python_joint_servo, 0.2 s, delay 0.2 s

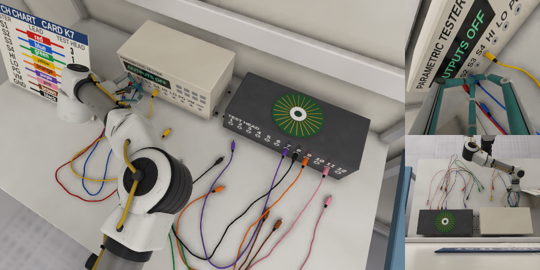R joints 108 0 -105 77 -127 65 85, 748 179 59, 78 8 -63, -62 -6 -78, 3, tips 0 1 195, 10 7 199, -10 5 199. Torso joints 259. Base. Camera 386 -288 724, 40 21 -89, 47 -88 0
arm.servo_j([1.893, 0.005, -1.831, 1.342, -2.225, 1.140, 1.485])
arm.gripper.move(0.003)
arm.move_thumb(0.000, 0.001, 0.195)
arm.move_index(0.010, 0.007, 0.199)
arm.move_middle(-0.010, 0.005, 0.199)
torso.move(0.259)
base.move(0.000, 0.000, 0.000)

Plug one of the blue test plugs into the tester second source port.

arm.servo_j([1.886, 0.002, -1.834, 1.323, -2.233, 1.132, 1.480])
arm.gripper.move(0.000)
arm.move_thumb(0.000, 0.001, 0.196)
arm.move_index(0.003, 0.003, 0.197)
arm.move_middle(-0.002, 0.003, 0.197)
